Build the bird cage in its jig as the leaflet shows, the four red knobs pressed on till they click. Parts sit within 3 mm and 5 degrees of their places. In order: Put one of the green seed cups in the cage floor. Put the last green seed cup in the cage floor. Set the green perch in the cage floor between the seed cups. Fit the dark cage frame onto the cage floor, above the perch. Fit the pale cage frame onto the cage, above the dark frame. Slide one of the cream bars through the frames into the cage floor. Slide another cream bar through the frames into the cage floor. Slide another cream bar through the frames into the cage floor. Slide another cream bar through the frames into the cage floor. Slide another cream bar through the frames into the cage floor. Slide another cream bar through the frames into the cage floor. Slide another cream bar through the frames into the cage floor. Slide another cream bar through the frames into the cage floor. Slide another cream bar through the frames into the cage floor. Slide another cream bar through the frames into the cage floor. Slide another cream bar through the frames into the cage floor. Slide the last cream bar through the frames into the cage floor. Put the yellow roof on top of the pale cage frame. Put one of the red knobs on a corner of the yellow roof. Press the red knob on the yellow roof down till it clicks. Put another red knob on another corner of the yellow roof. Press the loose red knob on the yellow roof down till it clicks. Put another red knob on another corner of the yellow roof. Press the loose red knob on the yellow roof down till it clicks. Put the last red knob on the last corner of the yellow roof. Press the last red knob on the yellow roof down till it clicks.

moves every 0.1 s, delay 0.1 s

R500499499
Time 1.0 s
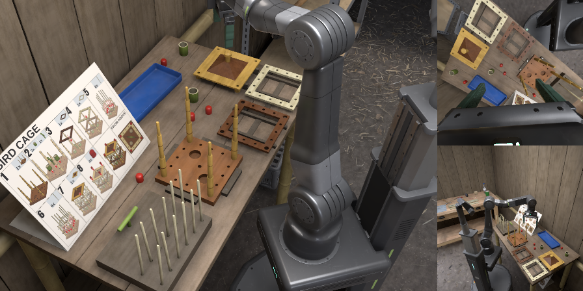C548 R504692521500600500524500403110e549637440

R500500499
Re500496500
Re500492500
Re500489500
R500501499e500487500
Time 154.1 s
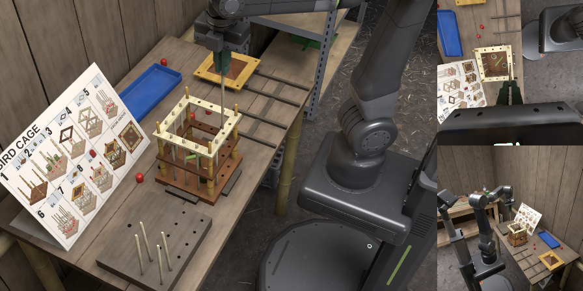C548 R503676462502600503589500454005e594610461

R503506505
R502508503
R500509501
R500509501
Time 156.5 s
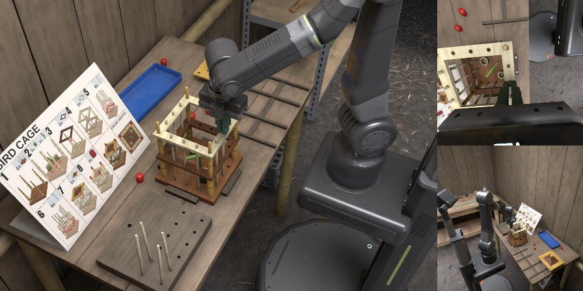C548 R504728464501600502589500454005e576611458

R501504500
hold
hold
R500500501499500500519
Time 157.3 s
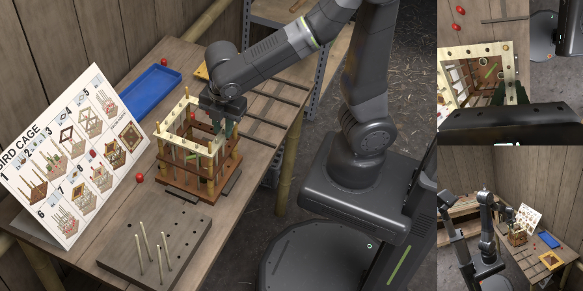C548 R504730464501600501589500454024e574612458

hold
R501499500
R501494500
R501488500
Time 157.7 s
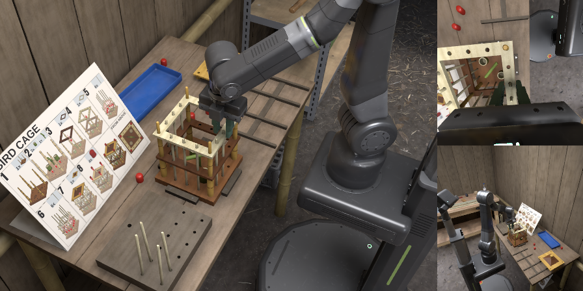C548 R504729464501600501589500454024e575612458

R499479498
R497473494
R492474486
R486480477
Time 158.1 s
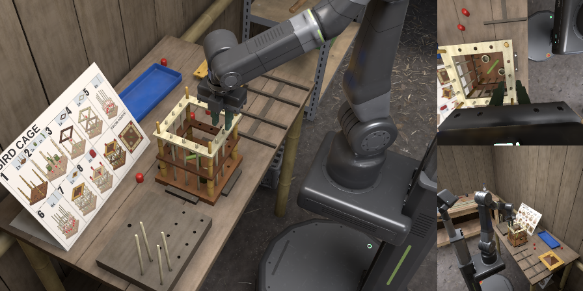C548 R503720462501600501589500454024e580611459

R479490468
R475498461
R473502457
R473502457
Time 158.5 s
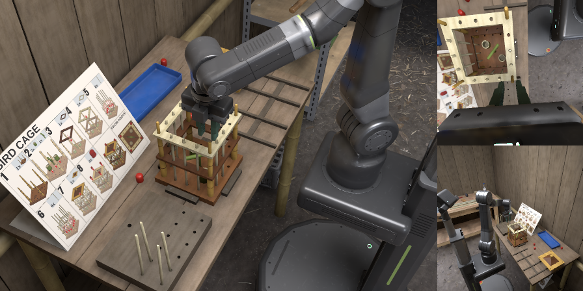C548 R494716447501600502589500454024e575612455

R473502457499500501500
R473502457
R473502458
R473503458
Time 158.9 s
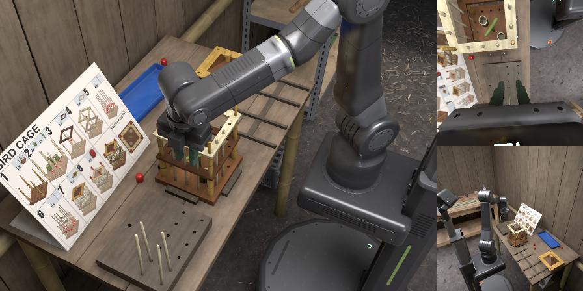C548 R482717428501600502589500454024e563615447

R473503458
R473502458499500501500
R474501458
R475502460
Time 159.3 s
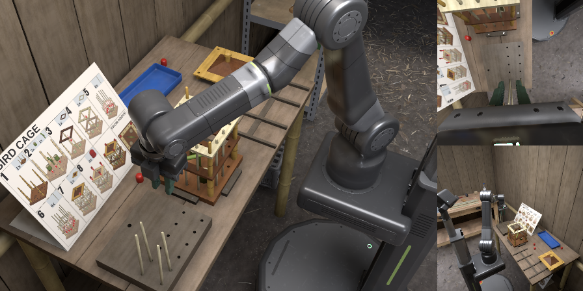C548 R469718409500600501589500454024e551622437

R479506466
R484511475
R492517486
R497521494499499501500
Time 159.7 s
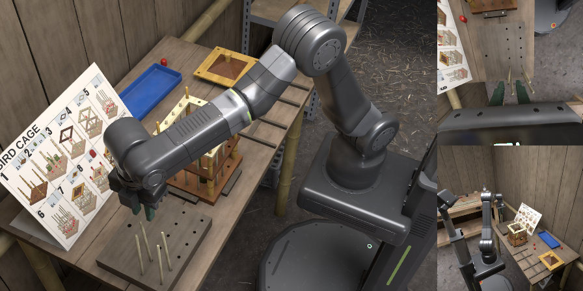C548 R461722395500600501589500454024e542630428

R499518498
R501512500499500500500
R501506501
hold
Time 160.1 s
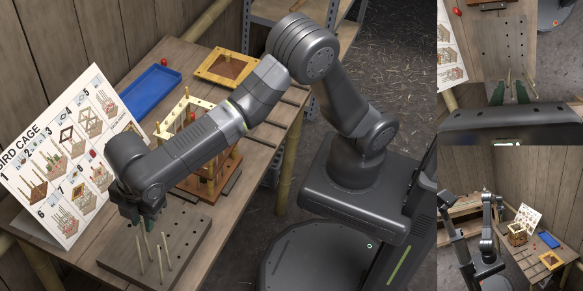C548 R460729394500600500589500455024e539632425

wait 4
R502499501
hold
hold
hold
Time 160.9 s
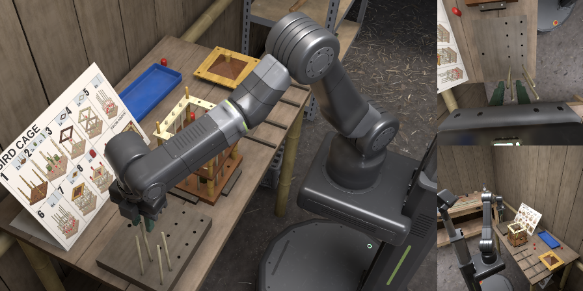C548 R460730394500600500589500455024e539632426

R501499501500500500475
hold
hold
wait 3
R501496500
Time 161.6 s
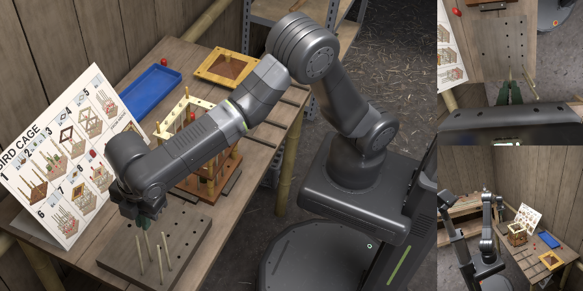C548 R460730394500600500589500455005e539632426

R501491500
R501483500
R501475501
R502467502
